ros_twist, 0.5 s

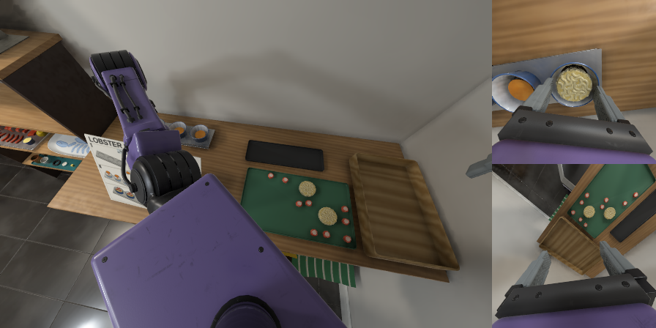R 467 -160 1278, 0 0 -100, 0 100 0, 94. L 137 809 892, -1 0 -100, -32 95 0, 77. Base. Head 49 60. Camera 94 50 1516, 33 37 -87, 75 -66 0

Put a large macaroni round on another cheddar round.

right_twist: {linear: {x: 0.000, y: 0.000, z: 0.000}, angular: {x: 0.00, y: 0.00, z: 0.00}}
right_gripper: {position: 0.094}
left_twist: {linear: {x: 0.059, y: -0.127, z: 0.057}, angular: {x: 0.00, y: 0.00, z: 0.00}}
left_gripper: {position: 0.077}
cmd_vel: {linear: {x: 0.000, y: 0.000}, angular: {z: 0.000}}
head: {pan: 0.00, tilt: 0.00}
